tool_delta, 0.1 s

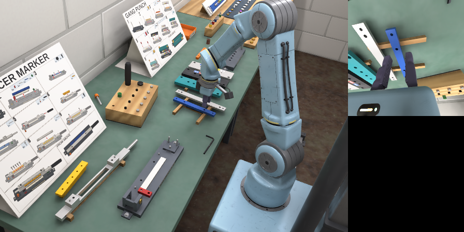R 187 784 1081, 0 100 -1, -46 -1 -89, 29. Base. Camera 1717, 5 62 78, 100 -9 0

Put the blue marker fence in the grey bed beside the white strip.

R500491500501499504500 B500500500
